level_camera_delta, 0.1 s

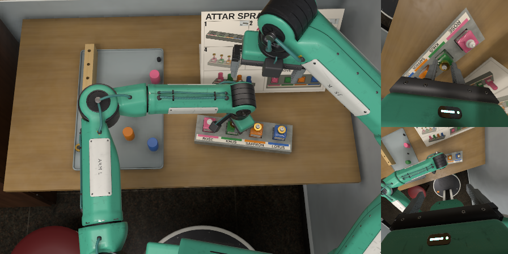R 148 783 375, -1 100 0, 99 1 -11, 110. L 135 1263 434, 0 100 0, -49 0 87, 35. Base. Camera 1344, 0 95 32, 100 0 0

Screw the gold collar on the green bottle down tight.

R500500500 L500498500500462499500 B500500500
